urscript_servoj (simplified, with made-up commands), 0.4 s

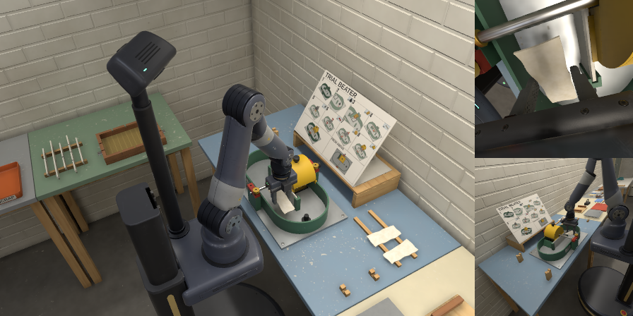R joints -21 27 118 0 34 -70, 345 107 86, 0 0 -100, 100 1 0, 50. Torso joints 533. Base. Camera -169 -756 1212, 28 69 -67, 90 -44 -7
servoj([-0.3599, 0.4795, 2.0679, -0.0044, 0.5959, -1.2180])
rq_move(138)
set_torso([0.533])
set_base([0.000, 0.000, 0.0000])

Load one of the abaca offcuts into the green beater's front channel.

servoj([-0.4451, 0.6449, 2.0465, 0.0016, 0.4470, -1.1378])
rq_move(149)
